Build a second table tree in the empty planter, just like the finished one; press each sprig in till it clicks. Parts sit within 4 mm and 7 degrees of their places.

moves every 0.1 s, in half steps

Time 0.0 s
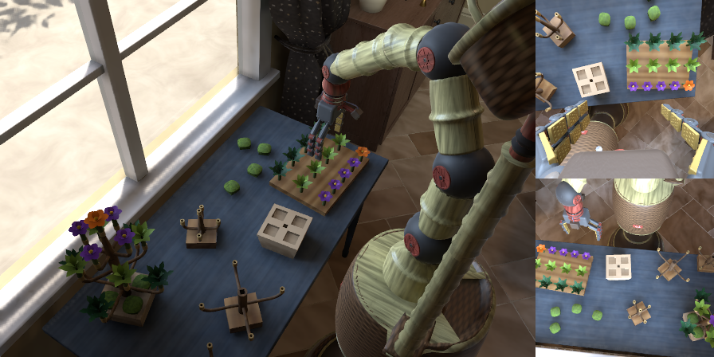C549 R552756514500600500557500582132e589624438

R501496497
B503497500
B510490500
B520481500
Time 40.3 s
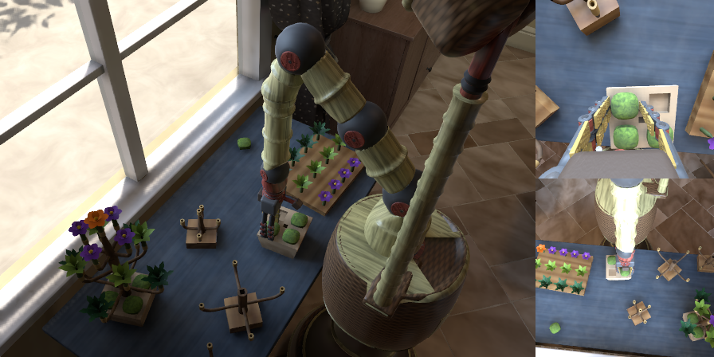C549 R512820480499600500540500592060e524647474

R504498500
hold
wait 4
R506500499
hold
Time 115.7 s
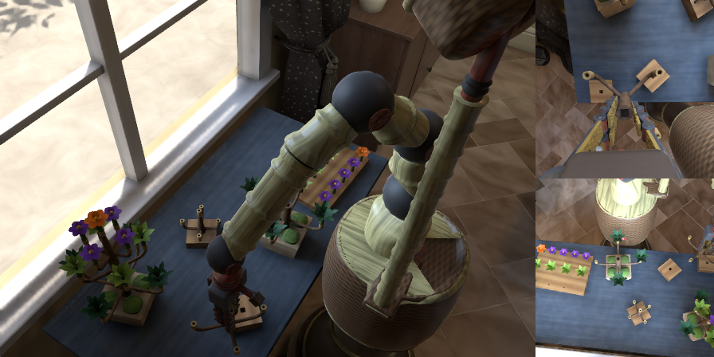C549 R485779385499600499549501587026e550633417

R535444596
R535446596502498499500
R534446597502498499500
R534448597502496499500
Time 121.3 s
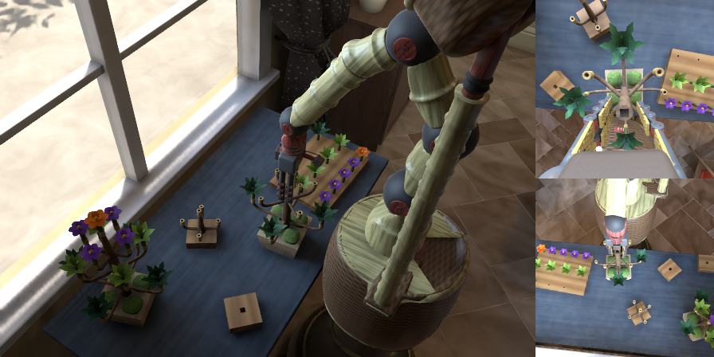C549 R524777485500600500540500592048e576624452

R503456501
R504442505501500502532
R510428526501498502500
R519428553500494500500
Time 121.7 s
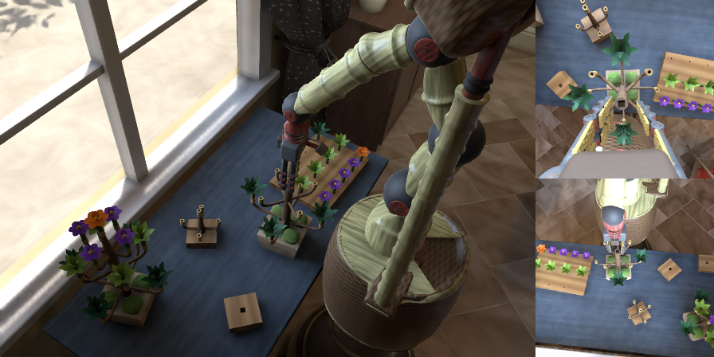C549 R525765488499600501539500592048e584621447

R525452584499490498500
R531486601499488498500
R533520606499488498500
R533538604500488500500
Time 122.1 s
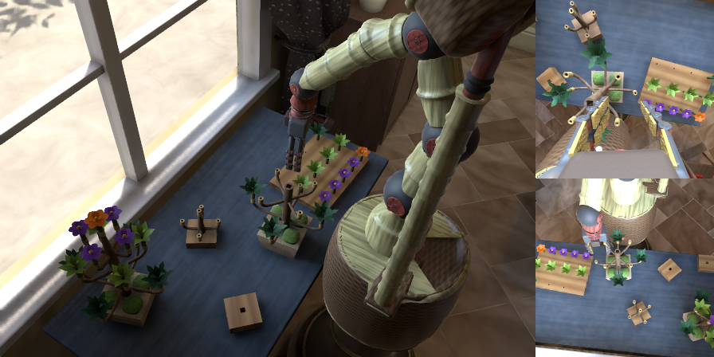C549 R531764507499600499532501595068e583621452

R533554595502488499500
R531564587504488498500
R529576579504486500500
R526584572503486501500
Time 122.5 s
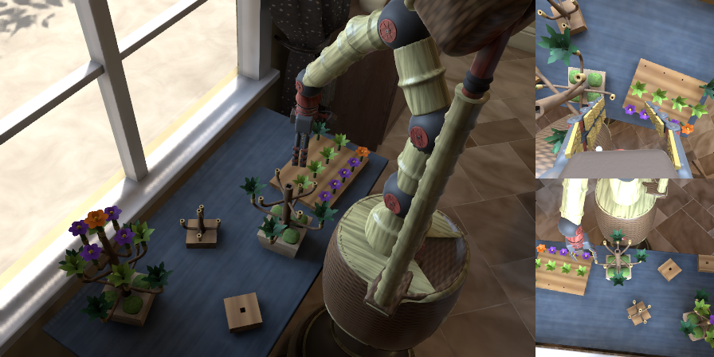C549 R536777525499600499523501597080e576627468

R521590563503486501500
R519596553502488499500
R516600539502488499500
R515600526503488501500
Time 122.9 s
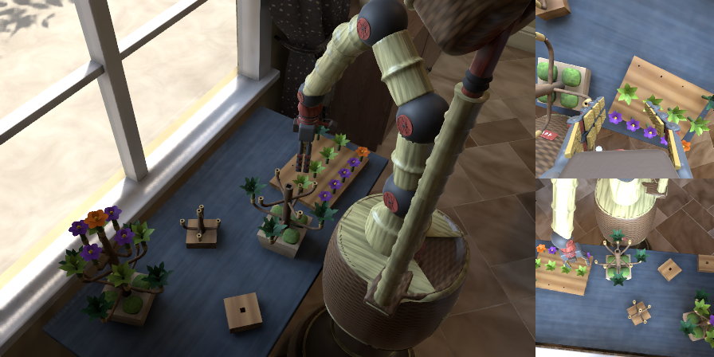C549 R539797535500600498514502599080e569638486

R511588510504490500500
R509572500
R505552493503498501500
R504534494
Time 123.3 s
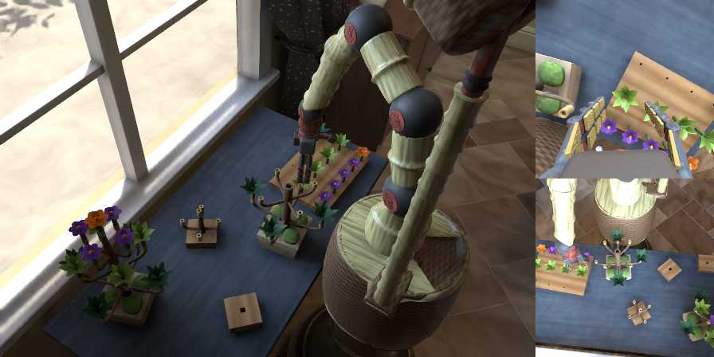C549 R541811536499600500510500599080e564647496

R502516495
hold
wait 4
R499496498
hold
